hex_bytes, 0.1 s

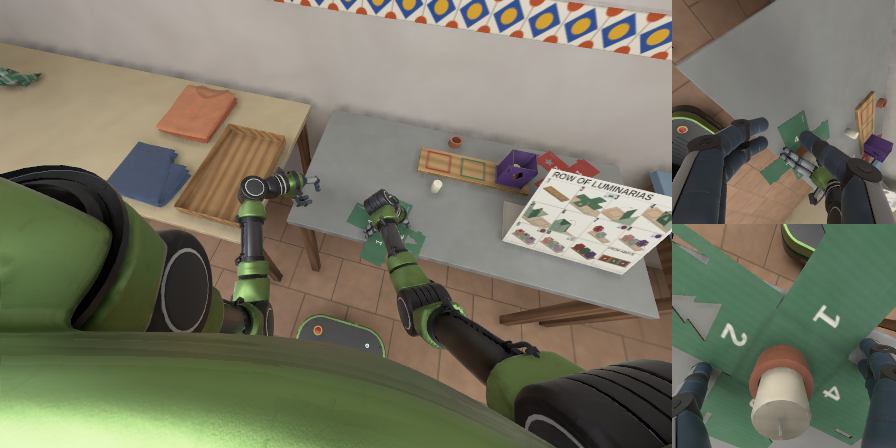R 204 900 420, -1 100 0, -98 0 -19, 126, tips 0 -86 139, 12 85 140, -12 85 140. L -83 738 484, 44 85 27, 70 -52 50, 33, tips 0 25 145, 12 -25 146, -12 -25 147. Base. Camera 908, 0 90 44, 100 0 0

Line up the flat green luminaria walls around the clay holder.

81F79C7FD80D7F98E0000800800800800800800800800800800800800800800800BCE800800800800800800800800800800800800
